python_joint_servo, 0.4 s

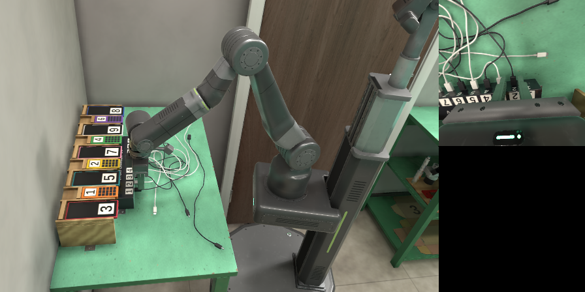R joints -22 42 84 0 54 10, 562 138 55, 0 0 -100, -22 98 0, 24. Torso joints 357. Camera 335 989 895, -1 -79 -61, -99 -7 11
arm.servo_j([-0.392, 0.734, 1.460, 0.002, 0.942, 0.171])
arm.gripper.move(0.024)
torso.move(0.357)

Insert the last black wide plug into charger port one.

arm.servo_j([-0.238, 0.629, 1.598, 0.006, 0.916, 0.446])
